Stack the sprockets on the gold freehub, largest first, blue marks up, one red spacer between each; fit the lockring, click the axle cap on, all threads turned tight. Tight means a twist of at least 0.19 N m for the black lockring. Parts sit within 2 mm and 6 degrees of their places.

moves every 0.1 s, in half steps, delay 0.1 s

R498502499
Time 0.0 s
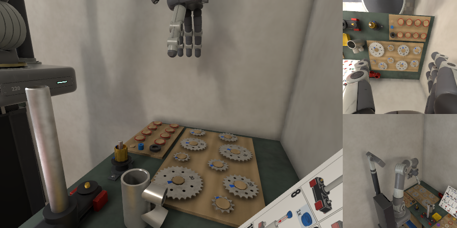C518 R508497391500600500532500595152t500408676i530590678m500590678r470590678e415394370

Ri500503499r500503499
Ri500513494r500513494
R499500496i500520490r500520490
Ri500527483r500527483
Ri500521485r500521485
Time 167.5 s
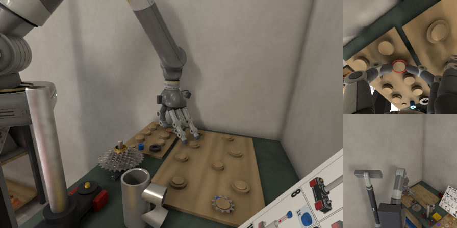C518 R501575422500600500560500420032t500470658i530623658m500526660r470623658e442429395

R498500499t500501499i500495504m500497499r500496503
R497496501r500496503
R498492499i500497503r500496503
R496488498t500502500i500495503r500494504
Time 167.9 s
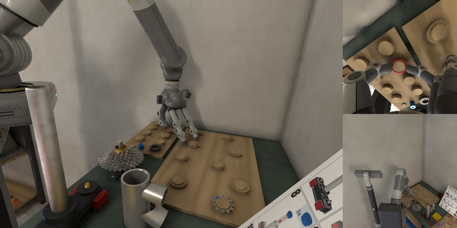C518 R501575422500600500560500420032t500470658i530618662m500525660r470618662e442429395

R495476493500496500500i500497502
R491466484500492500500i500500499r500495503
R480464465500482500500
R470466446500472500500
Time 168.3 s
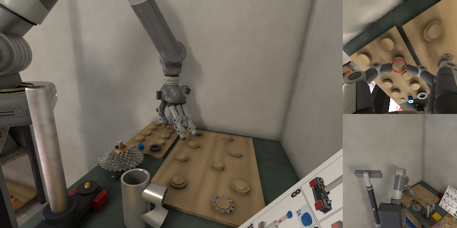C518 R501569421500600500562500422032t500470658i530611668m500525660r470612666e438426393

R464472436500466500500
R461478432500466500500
R462480430499466502500
R462480430499466502500
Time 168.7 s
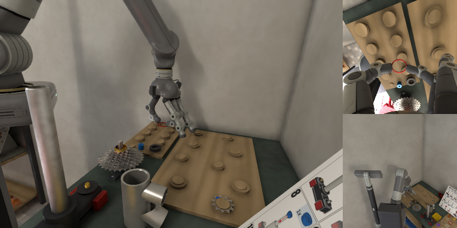C518 R493563407501600500579499439032t500470658i530611668m500525660r470611667e429419385

R461480432499468502500
R461480432499468502500
R462480430502466501500
R462480430502466501500
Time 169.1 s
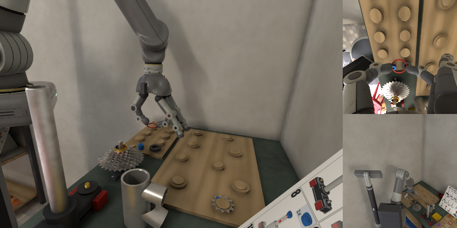C518 R485558392500600500592500461032t500470658i530611668m500525660r470611667e420414377

R462480430499468502500
R461482432499468502500
R461484432499466502500
R461486429500466500500
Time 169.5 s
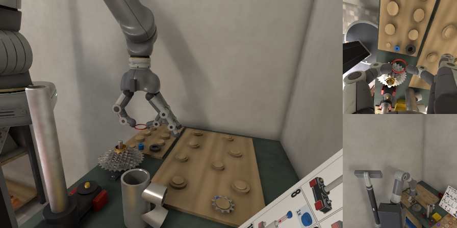C518 R477554377500600501599500486032t500470658i530611668m500525660r470611667e410410373

R461494432500466500500
R464504436497466501500
R474522455497468501500
R485538476499472502500
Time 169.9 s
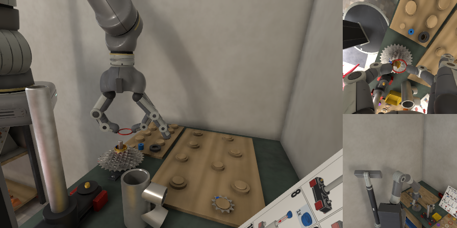C518 R469552362500600500599500512032t500470658i530611668m500525660r470611667e402408371

R494538490500482500500
R497528496
R498514499
hold
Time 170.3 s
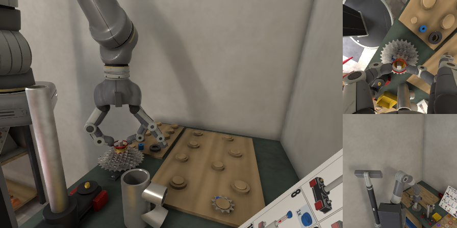C518 R467559359500600500597500526032t500470658i530611668m500525660r470611667e408410367

hold
hold
R498502499
R498504499501500498500
R498506499
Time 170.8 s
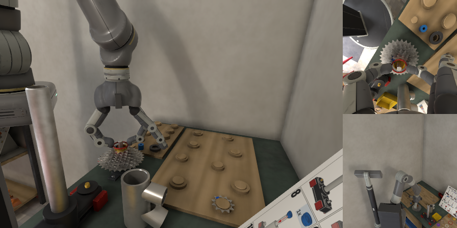C518 R468560359500600500597500526032t500470658i530611668m500525660r470611667e408410367

R496506500501500498500
R497506501
R498506499
hold
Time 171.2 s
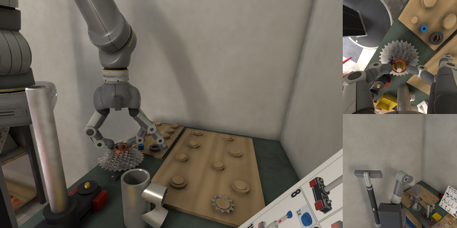C518 R467561359501600501597499526032t500470658i530611668m500525660r470611667e409410367

hold
R498502499
hold
hold
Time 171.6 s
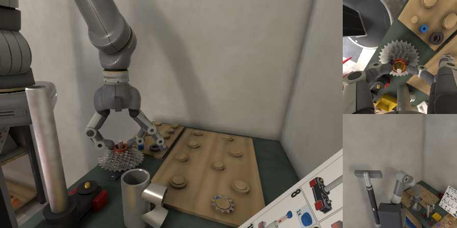C518 R468561359501600501597499526032t500470658i530611668m500525660r470611667e409411366

hold
Rt500501499i500503498m500499500
Rt500501500i500501500m500499500
Rt500498500m500502500
Rt500497500m500503500
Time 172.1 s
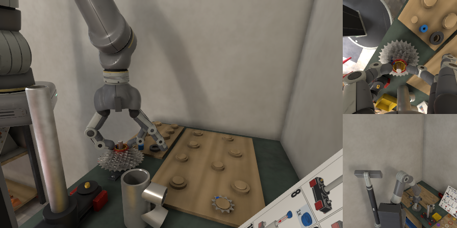C518 R468561359501600501597499526032t500470658i530611668m500525660r470611667e409411366

Rt500495500m500505500
Rt500497500i500506496r500506496
Rt500499500i500509493m500503500r500510493
Ri500510492r500510493
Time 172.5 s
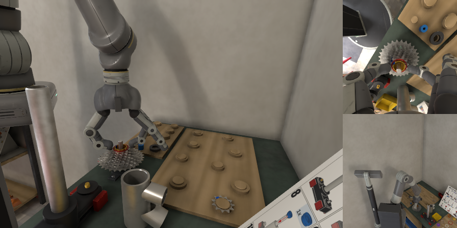C518 R468561359501600501597499526040t500466658i530614666m500530660r470614665e409411366

Ri500508494r500507494
Ri500505496r500504497
R496492498t500497500m500504500
R496476498i500501499r500502498
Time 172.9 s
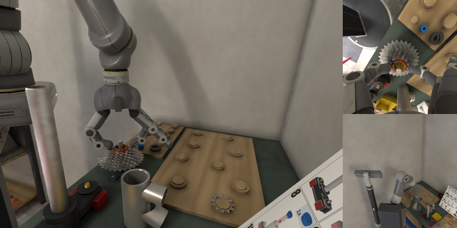C518 R468561359501600501597499526041t500466658i530623658m500531660r470623658e409411366

R511466492500492500500i500501499
R533464481500480500500
R556472466500470500500
R572488459500466500500
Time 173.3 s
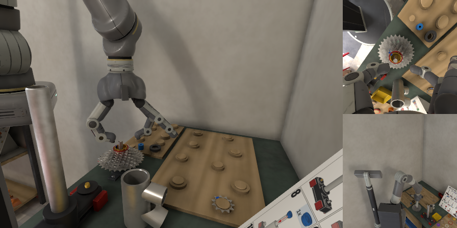C518 R473554356501600501593498536047t500464658i530624657m500535660r470624657e406409368

R580500456499466502500e563530454
R581504455499466502500e564534452
R579502454498466499500e561534458
R578500455499466497500
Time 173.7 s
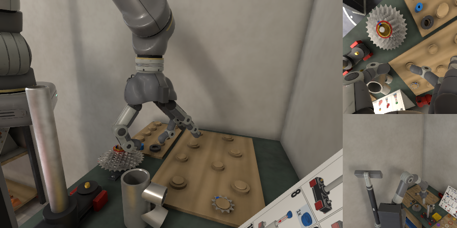C518 R490553347500600501580500559048t500464658i530624657m500535660r470625657e416415359

R578502455501466498500
R578502455500466500500
R578502455498466499500
R580504456499466497500
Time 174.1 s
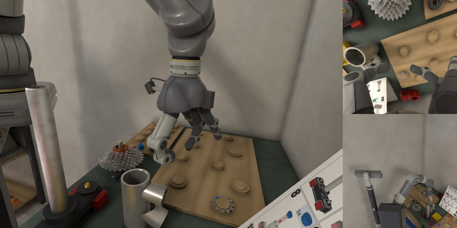C518 R508553337499600501562500579048t500464658i530624657m500535660r470625657e428423350

R578514455499466497500
R573530457498468499500
R558544467498468499500
R541556479499466497500
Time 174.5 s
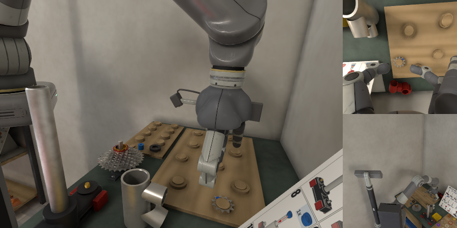C518 R525557327499600500539500592048t500464658i530624657m500535660r470625657e440434342

R522558489499468497500
R507550495499474497500
R501534498499484497500
hold
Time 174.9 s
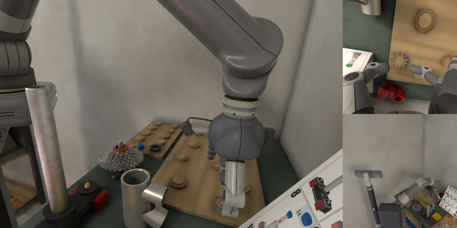C518 R530569325500600500518500598048t500464658i530624657m500535660r470625657e447444337

hold
R496500500500500500500
hold
hold
R497514501
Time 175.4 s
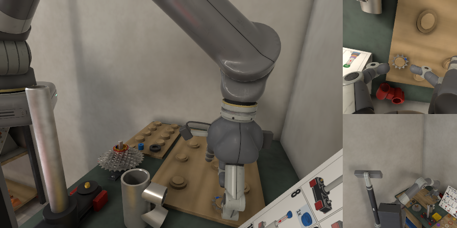C518 R530570325500600500517500599048t500464658i530624657m500535660r470625657e447445337

R495526502
R495526502
R498516499
R498510499
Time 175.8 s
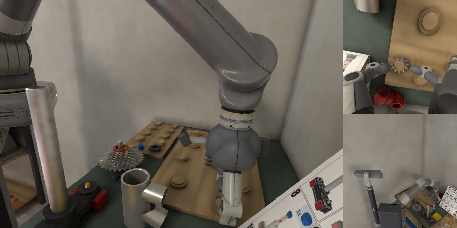C518 R529574325500600500517500599048t500464658i530624657m500535660r470625657e448447336

hold
hold
Rt500503500m500496500
Rt500506501m500493500
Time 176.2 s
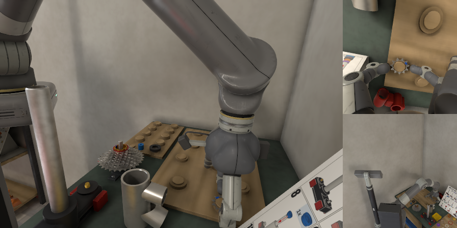C518 R530575325500600500517500599048t500464658i530624657m500535660r470625657e449447336

R498502499t500501500i500498502m500497499r500498502
Rt500504500i500500499m500497500r500501500
Rt500505500m500495500
Ri500501499
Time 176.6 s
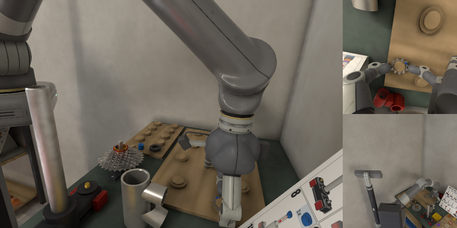C518 R530575325500600500517500599040t500467658i530624658m500530660r470625657e449447336

Rt500500499m500499500
Rt500501498i500502498m500497498r500499501
Rt500502498i500497502m500495498r500495504
Rt500503499i500494505r500492506
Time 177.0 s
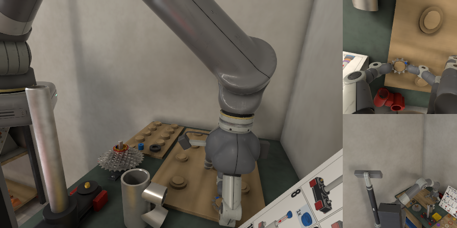C518 R530575325500600500517500599036t500469658i530622660m500528660r470623658e449447336

R497498501i500495504r500492506
Ri500497502r500492506
R498496499i500498502r500492505
R498494499r500492505
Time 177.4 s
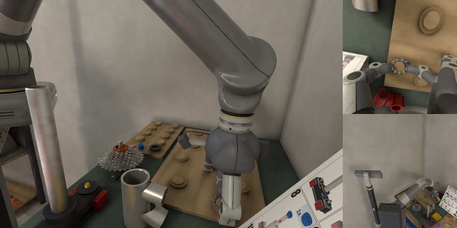C518 R529575326500600500517500599036t500469658i530612667m500528660r470614666e448447336

R497488501i500501499r500492505
R489476503500496500500i500499500r500492504
R479464509500492500500i500497502r500494503
R455460521500484500500i500495503
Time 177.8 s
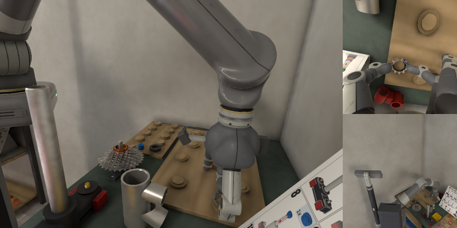C518 R529572326500600500516500599036t500469658i530611668m500528660r470604672e447445337

R431462536500476500500
R416466544500470500500
R409470547502470501500i500497502
R408474549502470501500
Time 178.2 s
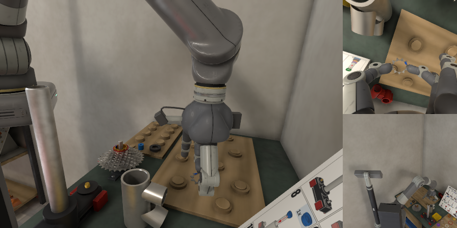C518 R516563333500600499499501600036t500469658i530606671m500528660r470601673e436433340

R409472547501470503500
R407472548501472503500
R407474548502472501500
R407474548502470501500
